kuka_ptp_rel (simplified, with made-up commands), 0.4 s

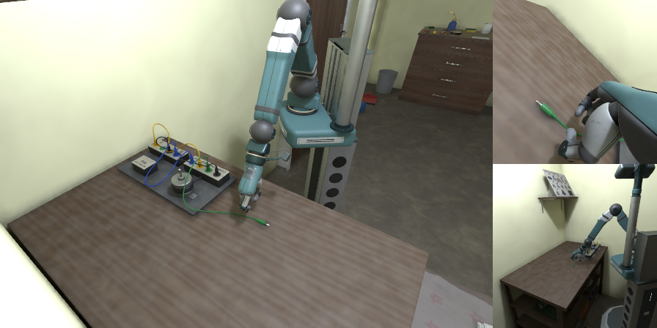R joints -61 29 119 -6 4, 302 472 43, -3 2 -100, 53 85 0, 14, tips 17 26 106, 17 68 108, 6 43 74. Torso joints 622. Base. Camera 327 1087 667, -2 -80 -60, -100 3 -2

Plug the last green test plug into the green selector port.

PTP_REL {A1 -2.31, A2 4.18, A3 -0.19, A4 -6.55, A5 21.14}
GRIP(14.1)
